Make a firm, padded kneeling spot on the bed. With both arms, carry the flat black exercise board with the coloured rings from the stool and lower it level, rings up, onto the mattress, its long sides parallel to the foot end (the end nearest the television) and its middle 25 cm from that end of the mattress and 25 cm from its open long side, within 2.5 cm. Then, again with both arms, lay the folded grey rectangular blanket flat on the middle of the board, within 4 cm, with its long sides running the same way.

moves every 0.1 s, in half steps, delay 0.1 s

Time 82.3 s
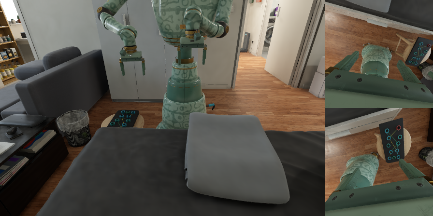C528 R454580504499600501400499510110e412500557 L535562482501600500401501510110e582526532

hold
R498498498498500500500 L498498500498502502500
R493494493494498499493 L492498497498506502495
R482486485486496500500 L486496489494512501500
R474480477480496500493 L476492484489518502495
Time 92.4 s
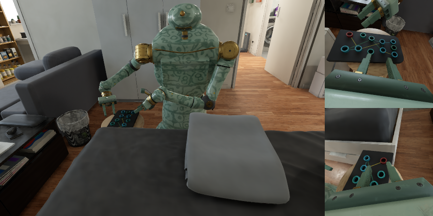C528 R409642497524559423405499470043e442587591 L451642510423560521527500596044e564625497

L500502500
hold
R500502502
R502510500
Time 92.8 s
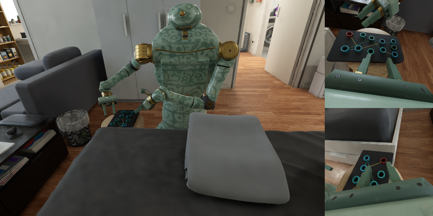C528 R409642497524559423405500470043e442587591 L451642510423560521527500596044e564625497

R503520496
R505538493500500498500
R506550491
R505550493
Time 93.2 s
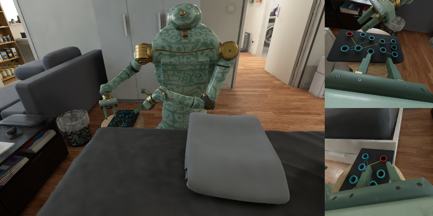C528 R410650496525558423405501470043e443592588 L451642510423560521527500596044e564625497

R505544497
R502534498
R500522500
hold
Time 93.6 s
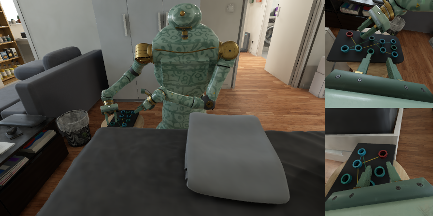C528 R410658495525558423405501470043e444597585 L451642510423560521527500596044e564625497

hold
R500500500502500500460
R500500500502500500460
R502500500500500500467
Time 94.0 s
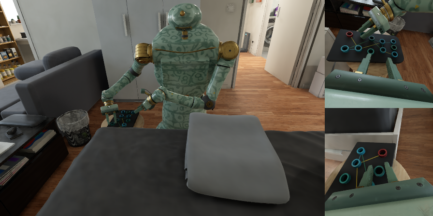C528 R411658495525559423405501470027e443596585 L451642510423560521527500596044e564625497

hold
hold
hold
R500496502
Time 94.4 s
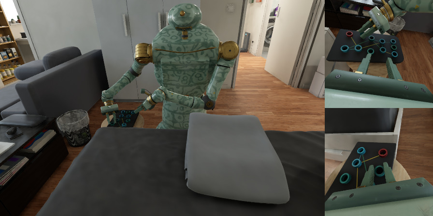C528 R411658495525559423405501470027e443597585 L451642510423560521527500596044e564625497

R500492502500502500500
R498492502500504500500
R497494504500508498500
R495496507500516498500
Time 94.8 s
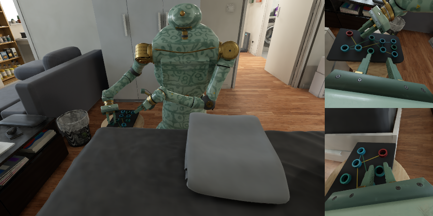C528 R410657496522559422404500473027e445596586 L451642510423560521527500596044e564625497

R492496509500522498500
R490496512500526498500
R491496515500528498500
R493496515500530498500
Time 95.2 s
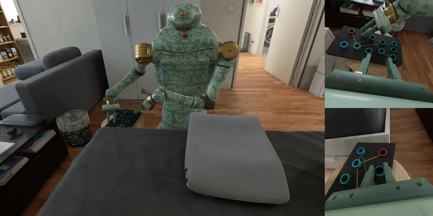C528 R408657498506559420400499492027e453596589 L451642510423560522527500596044e564625497

R493494515498530498500
R495494515499530496500
R495496515501530496500
R497496516500528498500
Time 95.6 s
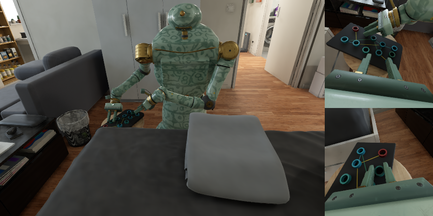C528 R406657501486559420401500517027e462596591 L451642510423560522527500596044e564625497

R499496516500528498500
R499498516499530496500
R500496514499528496500
R502496513498526498500
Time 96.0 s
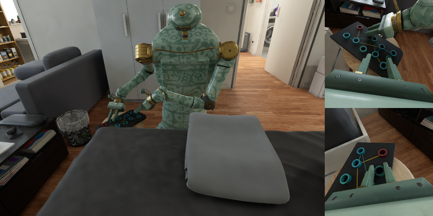C528 R406657505469559426408500539027e472596591 L451642510423560522527500596044e564625497

R502496513498524498500
R503496509498518498500
R501496506498510498500e517502497
hold
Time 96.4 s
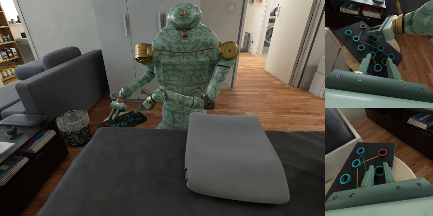C528 R406657507458559431414500551027e481599588 L451642510423560522527500596044e564625497

hold
R502496500
hold
R502498500499500496500
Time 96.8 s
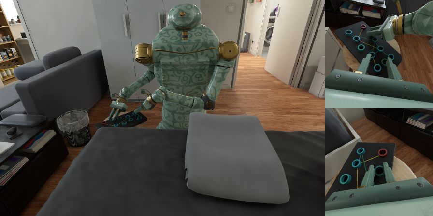C528 R406657507458559431414500551027e481598589 L451642510423560521527500596044e564626496

hold
L502504502
L502512502
L503524505
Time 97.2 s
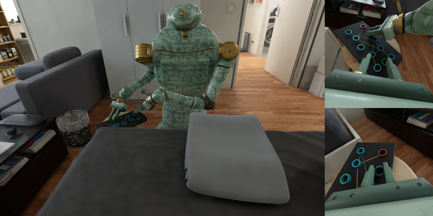C528 R406657507459559431414501551027e480598589 L451643510423560521527500596044e564626497

L505540509
L503546509
L503544505
L504536503
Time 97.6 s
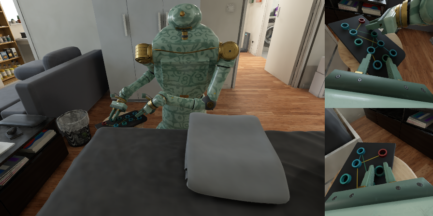C528 R406657507459559431414501551027e480598589 L452653512423560522527500596044e566627498

L502526500
L500514500
hold
hold
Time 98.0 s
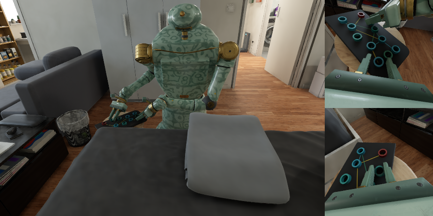C528 R406657507459559431414501551027e480598589 L452657512423560522527500596044e566627498

L500498500500498500460
L500500500500498500460
L502500502498500500460
L502498502
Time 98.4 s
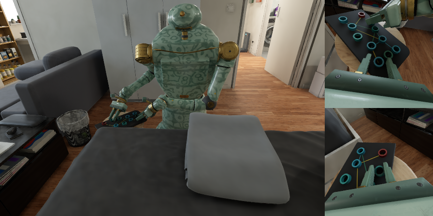C528 R406657507459559431414501551027e480598589 L452657512423560521526500597044e566627499

hold
L500498500500500500462
hold
hold
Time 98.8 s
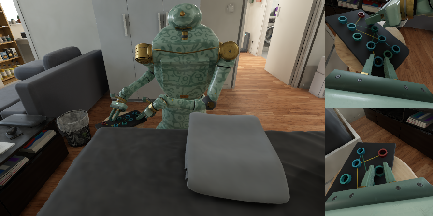C528 R406657507459559431414501551027e480599589 L452657512423561521526500596029e566627499

hold
hold
R502486498498498498500 L500490500
R505474497498494498500 L502478498
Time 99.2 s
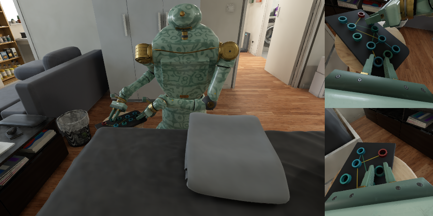C528 R406656507459559430414501551027e480598589 L452656512423561521526501596029e566627499

R505456495498486500500 L502460498
R508438491498478500500 L505442495502502500500
R508422487498472500500 L505426493
R509414483500468500500e433428537 L507416493500502500500e494494491
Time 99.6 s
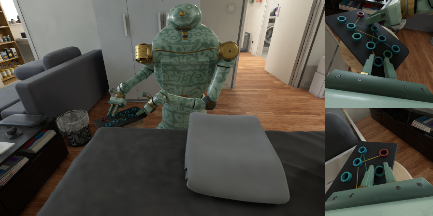C528 R407644505468559426409502541028e472589595 L453644511423560521527500596029e565626497

R511410484500466500500e434426529 L507410493e485488483
R511408484498468502500e437424523 L507410493500504502500e479486478
R512410478498468502500 L508412489
R513414470498468500500 L509416483500500500500
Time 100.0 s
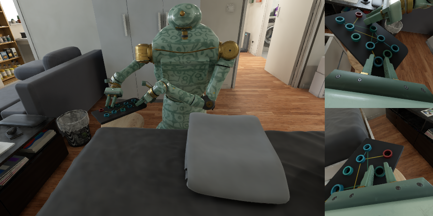C528 R409625501485559421402502519029e459573600 L454625509423560522528500596029e561624494

R521428451498470500500e438476493 L513428470500494500500
R527446430498472502500e429508479 L519446452498490500500
R530466412500476502500e407518465 L523468439498484502500
R531484404500480500500 L522486433500480502500
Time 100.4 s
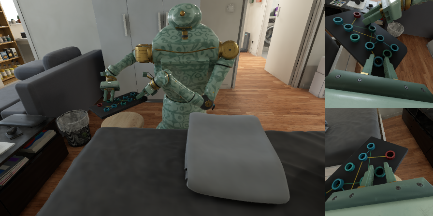C528 R415614486501559419400502500029e442571597 L458613499422560516520500598028e560622490

R532490400498482500500 L523494427500480500500
R534494400498484500500 L523496427500480500500
R534494400498486500500e404536412 L523496427498478500500e511502496
R534494400498486500500e410532401 L521496427498478500500e514502490
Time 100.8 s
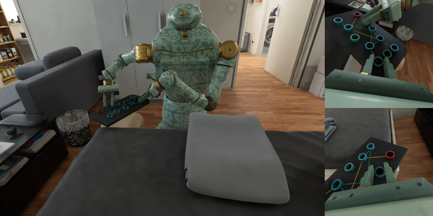C528 R422613463511559420401501487029e419577580 L463612482420560504504500600028e564623487

R533494402500486500500e416518392 L521496427500478500500e515500484
R533494402500486498500 L521496425500478500500e515498486
R534494400498486498500 L520496422498478500500
R533494402498488498500 L518496422498478500500
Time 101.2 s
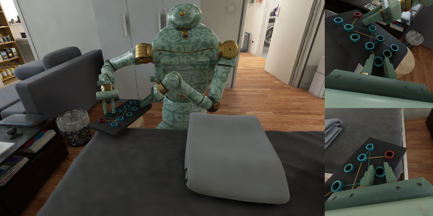C528 R430612441520558421403501476029e401578555 L468612466421560492489500599028e567622483

R530496412500490500500 L516498430498480500500
R528498422500492500500e457406377 L515498438498480502500
R519498428500494500500e467356362 L513498439498482502500
R516498434502494500500e495358367 L512498441498484500500
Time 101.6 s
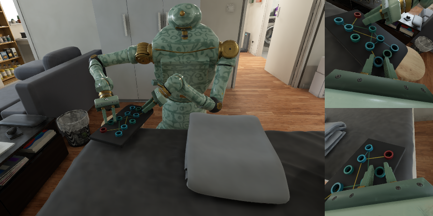C528 R435612422525558422405502470029e392557527 L471612451422560482477499597029e569621480

R520500434502490502500e511410382 L512500443498484500500e495502491
R523504425500490500500 L513502435500484500500e504492489
R528500411500490500500 L515496426498482500500
R531502404500490502500 L517498418498480500500
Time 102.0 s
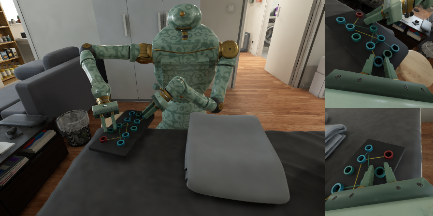C528 R441612405531558425407502463029e396543502 L474612437425561474467499595029e570619476

R530504402500490502500 L515502415498480500500
R527502403500490500500 L515500415498480502500
R529498404500492502500 L515498415498480502500
R527500407498494502500 L515500417498480500500
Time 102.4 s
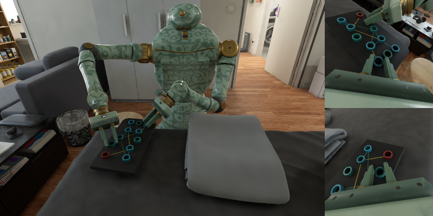C528 R448613382537559428411502455028e408540479 L477613418429561465455499590029e570615470

R525504417498494502500 L511502427498482500500
R517510440500494502500 L508508445496486501500
R498498502498500498500 L500500500500500500500
R482486521
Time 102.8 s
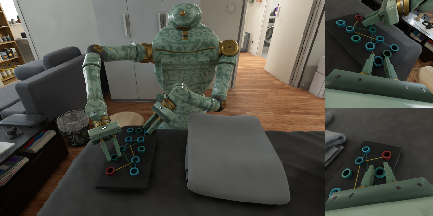C528 R452614372540558429412502452028e417541469 L478614410430560461450499587029e569613468

L502498502500500498500
hold
hold
hold
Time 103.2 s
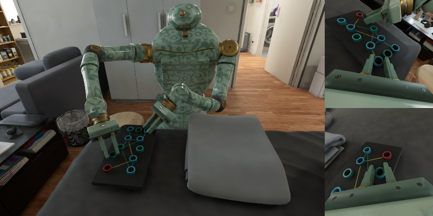C528 R451614373540557428412502453027e415541471 L478614410431561462451499587029e569613467

Le520490479
Le546472449
Le558456435
L501502496e554446434
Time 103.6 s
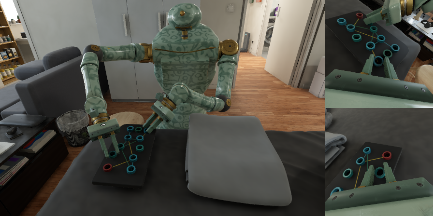C528 R451614373540557428412502453027e415541471 L478613411431561462451499587029e576608459

R500496502498500498500 L500498502500500500500
L500498502
hold
hold
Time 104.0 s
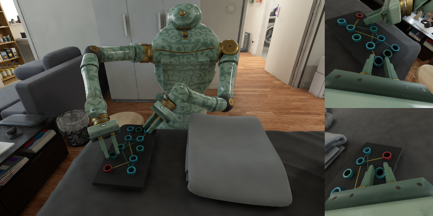C528 R451614373540556428412503453027e414542471 L478613410431561462451499587029e576609460

hold
R497478508 L497482508
R494462513 L494464513
R491454517 L491454515
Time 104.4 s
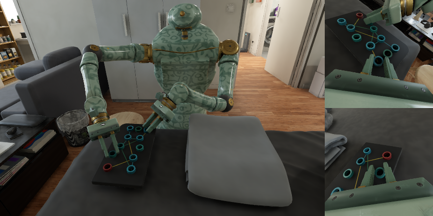C528 R450610374540556428412503453027e414539473 L477610411431561462451499587029e575608459

R491460515 L493458515
R494476509 L496474510
R497488504
hold
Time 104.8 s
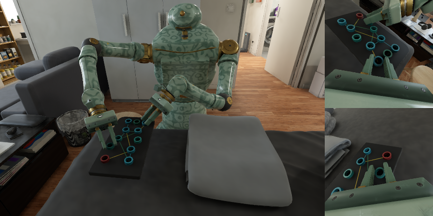C528 R449605375540556428412504453027e413534475 L476605413431561462451498587029e573606458

R500496502
hold
hold
hold
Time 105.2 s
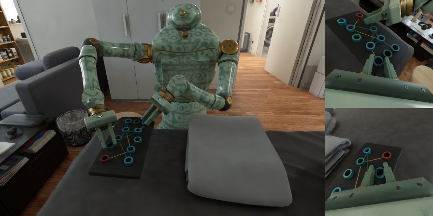C528 R449605375540556428412503453027e413534475 L476605413431561462451499587029e573606458

L501494504
hold
hold
hold
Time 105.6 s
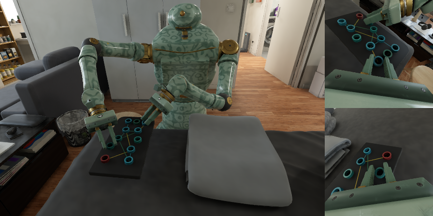C528 R449605376541556428412504453027e414534475 L476604413431561462451499587029e573606458

Le505494493
L499496504e523476472
Le539452452
Le544438445
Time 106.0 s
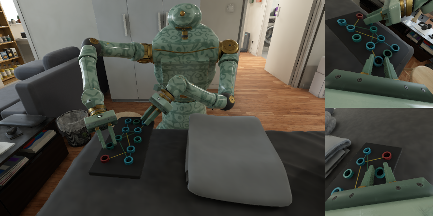C528 R449605376541556428412504453027e413534475 L476605413431561461450499587029e577601452

Le540430446
Le533426451
Le528420458
Le521418463
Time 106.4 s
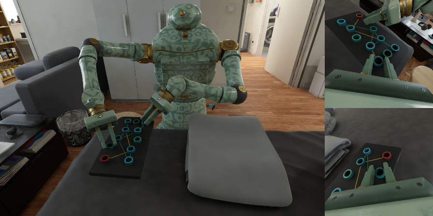C528 R449605375540556428411504454027e413534475 L476605413430561462451498587029e585585442

Le513416470
Le507436481
hold
hold
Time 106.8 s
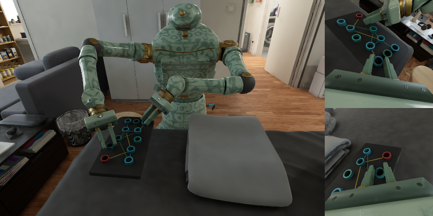C528 R449605376540556428411504454027e413534475 L476604413430561462451498587028e587572438

hold
hold
R500500498 L504502499
R501508494500500502500 L508510491498502500500
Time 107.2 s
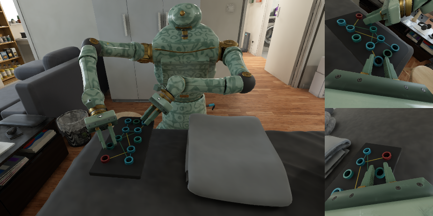C528 R449605375540556428411504454027e414534474 L476605413430561462451498587028e587573438

R502520486500502502500 L511520482498504500500
R505528481 L512528476
R506536479500502500500 L512534476498502498500
R503536482500504500500 L512536478498502498500
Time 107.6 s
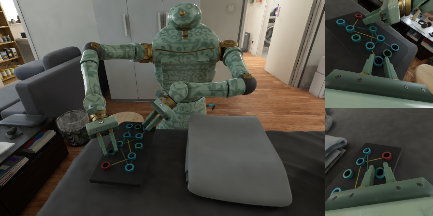C528 R451612371539556427411504455027e416540470 L478612408429561464454499589028e589575438

R502530490 L509532485
R501526496 L505528493
R500520500 L505522497
R498518502 L502516498
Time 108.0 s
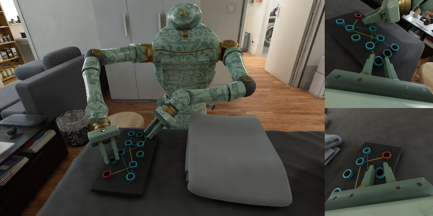C528 R451618369538556426410503457027e416547469 L479618406429561465455500589029e589579439

L502506500502498502500
R498508502
hold
hold
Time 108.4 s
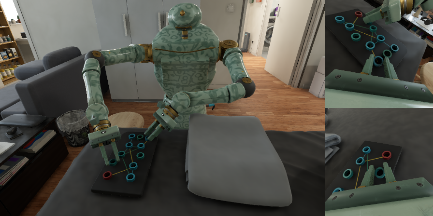C528 R451619369538556426410503456027e416548469 L479620406429561465455499589029e589580440

R500496502498500498500 L500498500
hold
L502498502498500500500
L502496502
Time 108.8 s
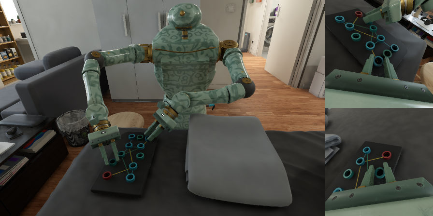C528 R451619369538555426410504457027e416548469 L479620406429561465455499589029e589580440

R500494502498500498500
hold
hold
hold
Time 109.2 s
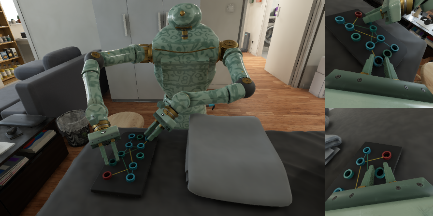C528 R451619369539555426410504457027e415549469 L479620406429561465455500589029e589580440

hold
R500494502498500498500
hold
hold
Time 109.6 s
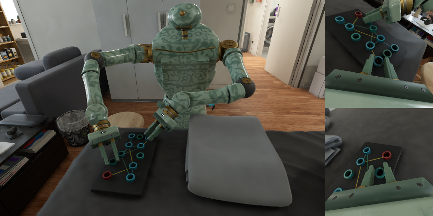C528 R451619369539554425410505457027e415549470 L479620406429561465455500589028e589580440

hold
R500498502502500502516 L500498502500500500515
hold
hold
